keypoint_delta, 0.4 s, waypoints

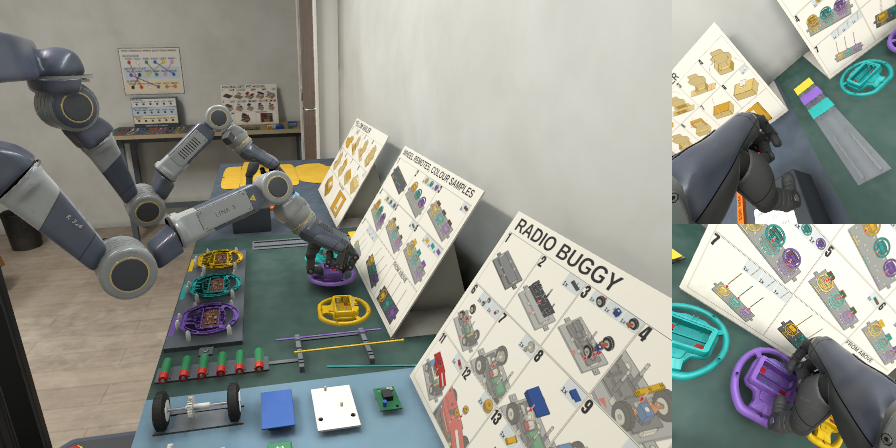R -15 446 904, 2 100 1, 100 -2 9, 22, tips 16 21 107, 17 72 108, 6 44 63, -10 41 57, -22 41 52. L -197 351 1229, 0 100 0, -99 0 -16, 24, tips 16 -20 106, 16 -74 107, 6 -44 74, -10 -40 66, -22 -39 60. Base. Camera 473, -1 34 94, 100 2 0

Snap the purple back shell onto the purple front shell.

R456477450515499500486500498t501509498i502490496m500501500r500502499l500500500 L500499500t500500500i500500500m500500500r500500499l500500500 B500500500
